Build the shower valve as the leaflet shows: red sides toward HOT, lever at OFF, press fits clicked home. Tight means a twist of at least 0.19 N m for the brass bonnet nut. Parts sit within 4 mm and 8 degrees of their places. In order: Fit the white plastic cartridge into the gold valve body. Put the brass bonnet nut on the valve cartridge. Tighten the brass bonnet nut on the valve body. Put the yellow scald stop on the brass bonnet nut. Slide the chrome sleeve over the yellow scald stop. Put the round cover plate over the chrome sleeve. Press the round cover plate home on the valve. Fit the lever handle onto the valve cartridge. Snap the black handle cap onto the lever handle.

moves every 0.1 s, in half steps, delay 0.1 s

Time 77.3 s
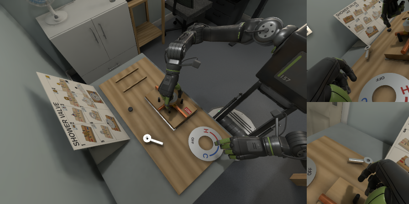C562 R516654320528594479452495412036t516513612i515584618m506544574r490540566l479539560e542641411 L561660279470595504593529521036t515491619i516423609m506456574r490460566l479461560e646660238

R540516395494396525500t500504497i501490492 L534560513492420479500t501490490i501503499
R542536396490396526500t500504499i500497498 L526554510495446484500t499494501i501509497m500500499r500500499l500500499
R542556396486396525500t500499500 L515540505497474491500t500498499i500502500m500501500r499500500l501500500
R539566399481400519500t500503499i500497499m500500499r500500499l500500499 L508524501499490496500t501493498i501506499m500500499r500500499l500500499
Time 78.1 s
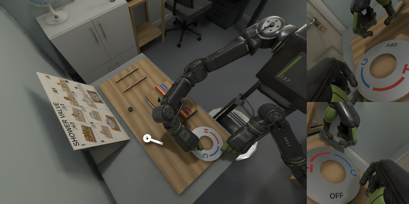C562 R532674278516598492584482448020t516522606i517571607m506544574r490540565l479539559e541640353 L568675280486598488573519565016t517475606i517432606m506457574r490460565l479461559e637667251

R506506487t500499501i499502501m500500501r500500501l500500501
R502500501497496501500i500501500
Rt500499501 Lt500501500
L502500501
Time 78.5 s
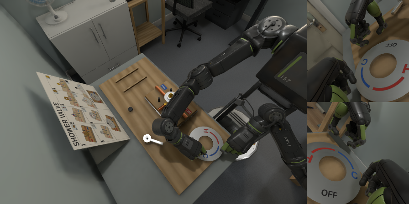C562 R533675276516598491587482455021t516521607i517572607m506544574r490540566l478539560e542639350 L568675281486598488574519565021t517478607i517428608m506456574r490460566l478461560e637667251

hold
hold
R500498500
hold
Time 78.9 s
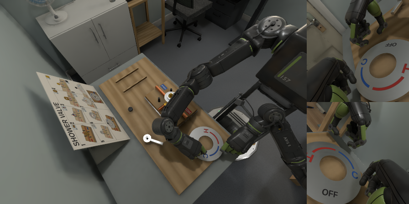C562 R533675276516598491587482455021t516522607i517572607m506544574r490540566l478539560e542639350 L568675280486598488574519565021t517479607i517428608m506456574r490460566l478461560e638667251

R502498501
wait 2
Le495488488
Le485466468
Le479446455
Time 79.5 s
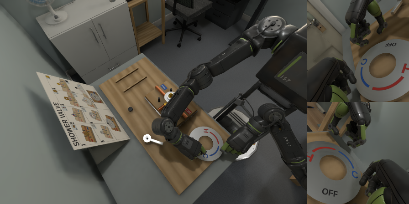C562 R533675276516598491587482455021t516522607i517572607m506544574r490540566l478539560e542639350 L568675281486598488574519565021t517479607i517428608m506456574r490460566l478461560e636664248

L503500499e477438453
Le478436457
L504498499501500498500e478434464
Le476430469
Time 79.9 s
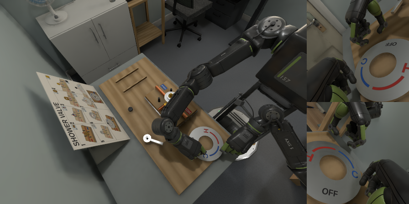C562 R532675276516598491587482455021t516522607i517572607m506544574r490540566l478539560e542639350 L568675280485598488573519565021t517479607i517428608m506456574r490460566l478461560e631650239

L502498501e478428472
Le478428476
L503498499e478426483
Le487452489
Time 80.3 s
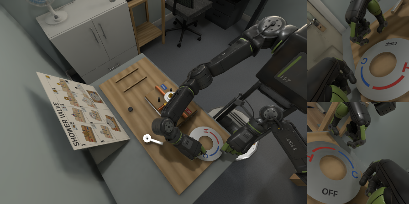C562 R532675276516598491587482455021t516522607i517572607m506544574r490540566l478539560e542639350 L568675280486598488574519565021t517479607i517428608m506456574r490460566l478461560e626634234

hold
hold
hold
hold
R503504503 L499502504
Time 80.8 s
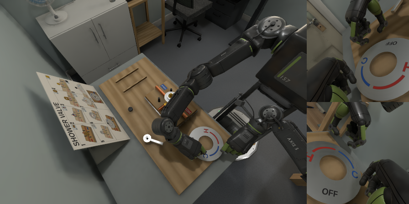C562 R533675276516598491587482455021t516522607i517572607m506544574r490540566l478539560e542639350 L568675280486598488574518565021t517479607i517428608m506456574r490460566l478461560e626632233

R504510506502502501500 L498508506
R503522505 L499520504
R503530503 L499530502
R506528502 L500528500
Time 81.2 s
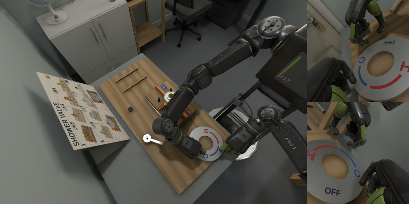C562 R533679277516598492587482454021t516522607i517572607m506544574r490540566l478539560e543641350 L567678281486598488574518565021t517479607i517428608m506456574r490460566l478461560e626635234

R508518501 L498520499
R514508502 L492510499
R518502504 L487504500
R518502504 L484502497i500499500
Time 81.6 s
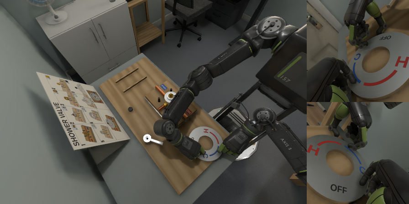C562 R535682277516598491587482454021t516522606i517572607m506544574r490540566l478539560e544643352 L566682281486598488574519565021t516479606i517428607m506456574r490460566l478461560e626636235

R514502502 L486502498
R512502502i500501501 L492502499
Rt503500499i500501500
Lt503499500
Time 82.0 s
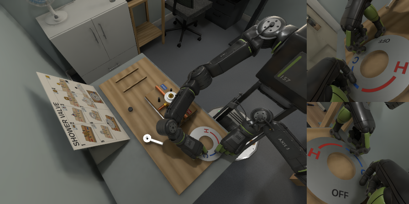C562 R536682277515598491587483454023t514520607i517572608m506544574r490540566l478539560e544644353 L564682281487598488574518565022t514480606i517428607m506456574r490460566l478461560e625636235

Rt504501499 Lt504499500
R508500501 L497500497t504498500
R506490500t505502500 L497490497t505498500
R506474502e493490508 L496474499499500502500e494480498
R501448511498506499500t505503499 L490446505499504502500t505497499
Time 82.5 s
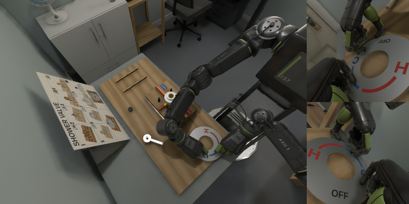C562 R536681277516598492587482454024t515519607i517573607m506544574r490540566l478539560e543643353 L564681281487598488574518565023t515481607i517427607m506456574r490460566l478461560e625634235

R494428525500514500500 L484426512499512502500
R479420552500526500500t505505498 L467418523499526502500t505495498
R465420575498538499500 L451418535499538502500t504495498
R457420589499548497500t504506497 L438418541499546502500t504494498e482444503
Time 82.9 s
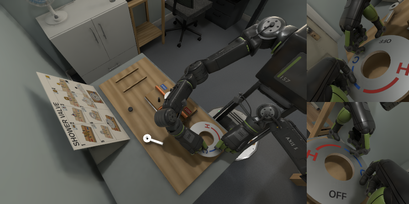C562 R531667285513599489580483442025t516519607i517573607m506544574r490540566l478539560e538642367 L559667284485598490583518553024t516481608i517427607m506456574r490460566l478461560e622625234

R457422593501550498500 L433418544501550503500e484444505
R459424594501550498500t504507497 L431420545501550503500t504493497e482450509
R464428593501552498500 L430424547501550503500
R466448592500552500500 L429446551501550503500t501495498i500503500
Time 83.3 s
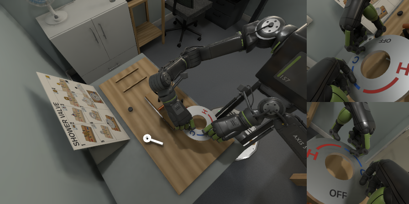C562 R519652305509598485553482417024t517520607i517573607m506544574r490540566l478539560e536639390 L545651293482598496596518520024t516481607i517427607m506456574r490460566l478461560e619615236

R469474591500550500500t504507497 L426470554501550503500t501491497i501507498m500500497r500500497l501500498
R469488589498552499500 L425484556502552501500t502487496i502511496
R472494588499552497500 L424490560504552501500t503489497i501507498m500500497r500500497l501499497
R474496586501552498500 L423492563503552503500t504498499i499494502m500500503r500500502l500500501
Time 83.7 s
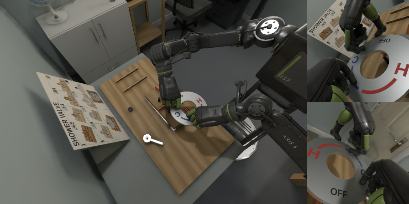C562 R510647325503598482518482403022t517521606i517573607m506544574r490540566l478539560e542637413 L530646304483599502597517483018t513480607i518436605m506456571r490460563l479461558e612614243

R476496582500552500500t504506498i500499501 L424494566503552503500t505499500m500500502r500500502e450498572
R479496579500550500500 L428494567501550503500t507499499m500500502e451480581
R482498570500546500500t504506498 L433496565501544503500m500500501r500500501l500500501e452474592
R489510547500532500500e537452560 L452508550503532503500t506497498r500500501e462486578
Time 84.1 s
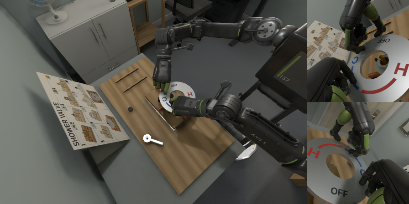C562 R502648346496598482478482404022t517521606i517572608m506544574r490540566l478539560e552629432 L512647317486599509582517446023t515481608i517428607m506457573r490460565l479461559e602611259

R496526524500520500500e529466541 L473522533503520503500e477504553
R502538507e517488520 L489534520t506496497e488516532
R505542497i500500499e511504510 L500542513t505495497
R508536494e506512502 L503534511
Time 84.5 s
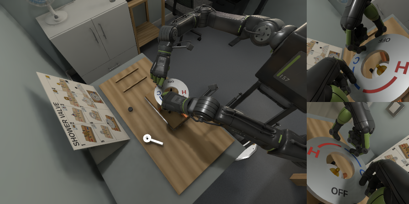C562 R501655350495598483470482406022t517521606i517572608m506544574r490540566l478539560e556625438 L507654320486598511577518439023t516481607i517428607m506457574r490460566l478461559e600614265

R508524494e504510501 L505522512t504494497
R506510494
L505498512
Lt504494497
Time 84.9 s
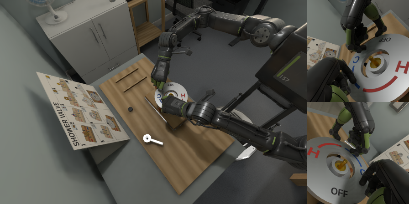C562 R501660350495598483470482406022t517521606i517572607m506544574r490540566l478539560e556626438 L507659320485598511577518439023t517480607i517428607m506457574r490460566l478461559e600616265

Rt504507499 Lt504494497
Lt504494497
R508496494 Lt504494497i500499500
R508498494t504507498 L504496514
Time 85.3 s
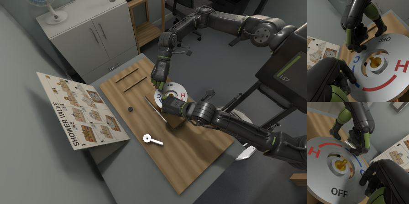C562 R501660350495598483470482406022t516521607i517572607m506544574r490540566l478539560e556626438 L507659320485598511577518439021t517479606i517428607m506457574r490460566l478461559e600616265

R508500494 L504500514
R508502494t504508497 L504502514
R506502494 L505502512t504495498
R507502492 L506502513i499500501
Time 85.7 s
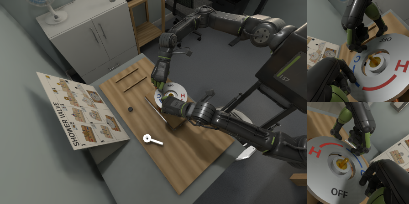C562 R501661350495598483470483406023t516520607i517572607m506544574r490540566l478539560e557626439 L507660320485598511577518439021t517478606i517427607m506457574r490460566l478461559e600617265

R509500492 L506500513
R511498493 L506498513t504495499i500501501
R508498494t504509497 L506498514
R506500494 L504500514
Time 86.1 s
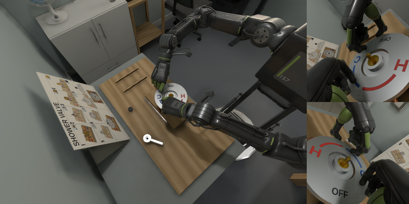C562 R501662350495598483470482406022t516520607i517572607m506544574r490540566l478539560e557626439 L508661320485598511577518439022t517479606i516427608m506457574r490460566l478461559e600617264

hold
hold
Rt505508497
Li500500499
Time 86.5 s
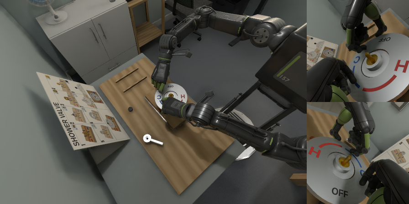C562 R501663350495598483470482406022t516521606i517572607m506544574r490540566l478539560e557626439 L508662320486598511577518439022t516480607i517428608m506457574r490460566l478461559e600618265

R506496494 L505494512
R506502494 L505500512
R506508494 L503506511t505493497i500499500
R506512494 L503508511
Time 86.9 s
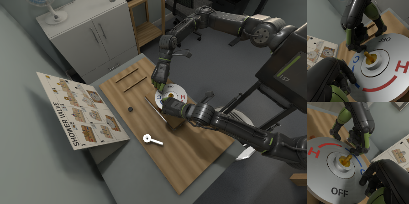C562 R501665350495598483470482406021t517522606i517572607m506544574r490540566l478539560e557626439 L507664320485598511577518439022t517480607i517428607m506457574r490460566l478461559e600618265

R506510496 L503508511
R504504501495502503500 L506502506503500503500
R502496507491502503500t504507498 L509494499506500506500t504493497
R502492513486500504500 L509490490510500509500i500501500
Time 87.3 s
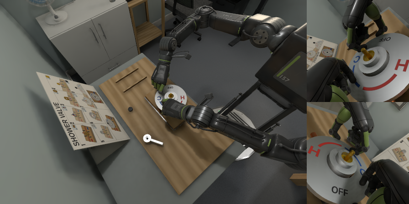C562 R501666351494598480470479407019t519524605i517572607m506544574r490540566l478539560e558625440 L508665319483598513576521439020t519478605i517427607m506457574r490460566l478461559e601620263

R501488517486500504500t502505500 L511488487509500511500t502494499
R500490513t501502501e510490509 L507492490506500508500t500497500
Rt497495502 L504496495t497504502
Rt497494501 Lt496506502
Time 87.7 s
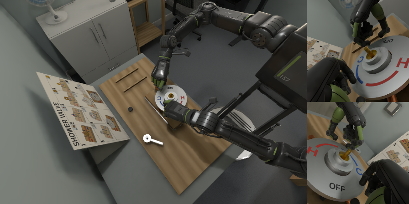C562 R500665354492596474470473409016t520527606i517572607m506544574r490540566l478539560e561623443 L509664318478596517575528440015t520473605i517428607m506457574r490460566l478461559e603622259

Rt497494501
hold
hold
R506496500 L504494499
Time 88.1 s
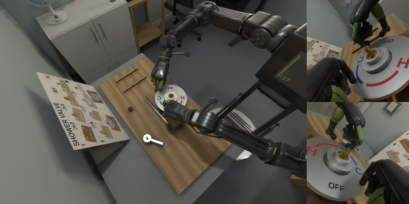C562 R500665354492596474470473409021t517522607i517572607m506544574r490540566l478539560e561623443 L508664318478596517575528440020t517478606i517428607m506457574r490460566l478461559e603622259

L504494499
hold
hold
R494496498499488502500 L514496496500486500500
